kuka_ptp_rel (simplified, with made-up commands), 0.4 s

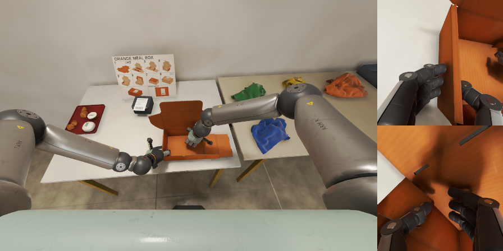R joints 80 16 -121 88 -39 -24 3, 555 -22 44, 33 16 -93, -86 45 -23, 27, tips 0 -23 144, 23 22 146, 0 22 146, -23 21 146. L joints 73 40 -139 113 13 -54 -148, 471 151 41, 62 -17 -76, 1 -97 22, 9, tips 0 26 143, 23 1 144, 0 -1 144, -23 -4 144. Torso joints 840. Base. Head 0 54. Camera 127 1 777, 58 0 -81, 0 -100 0

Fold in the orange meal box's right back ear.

R: PTP_REL {A1 -0.71, A2 6.02, A3 6.50, A4 3.88, A5 -8.83, A6 2.76, A7 16.26}
R: GRIP(21.0)
R: SET_thumb({thumb_x 0.0, thumb_y 2.4, thumb_z -0.1})
R: SET_index({index_x 0.0, index_y -2.2, index_z 0.0})
R: SET_middle({middle_x 0.0, middle_y -1.5, middle_z 0.0})
R: SET_ring({ring_x 0.0, ring_y -1.4, ring_z 0.0})
L: PTP_REL {A1 0.10, A2 0.12, A3 -0.02, A4 0.13, A5 -0.03, A6 0.00, A7 -0.04}
L: GRIP(0.0)
